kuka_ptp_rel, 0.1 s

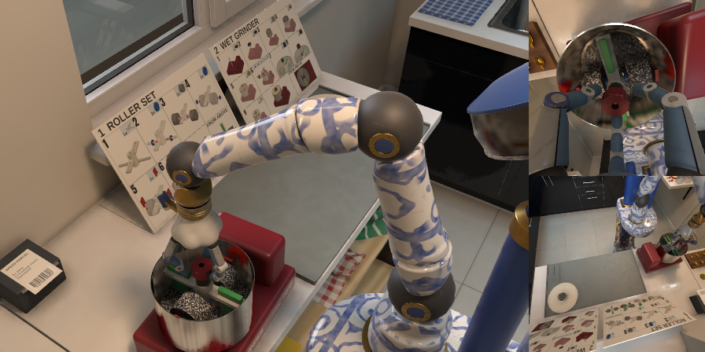R joints -13 12 6 108 0 61 150, 436 129 1087, -3 1 -100, -65 -76 1, 52, tips 0 -34 147, 29 17 147, -29 17 147. Torso joints 589. Base. Camera -41 657 1961, 40 -62 -67, -84 -55 1

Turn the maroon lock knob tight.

PTP_REL {A1 0.84, A2 0.25, A3 1.35, A4 -0.26, A5 -0.73, A6 0.14, A7 -11.39}
GRIP(50.9)
